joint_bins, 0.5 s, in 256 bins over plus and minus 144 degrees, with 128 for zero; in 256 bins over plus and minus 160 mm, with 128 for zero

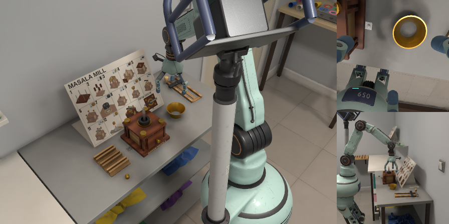R joints 14 15 108 4 52 92, 431 -97 199, -1 4 -100, -32 -95 -3, 109, tips 0 -63 147, 54 31 146, -55 31 147. Torso joints 305. Base. Camera -315 669 1049, 51 -52 -68, -70 -72 2

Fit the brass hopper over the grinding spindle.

131 137 130 128 116 125 197 128 128 128 128 128 128 128 128 128 128 128 128 128
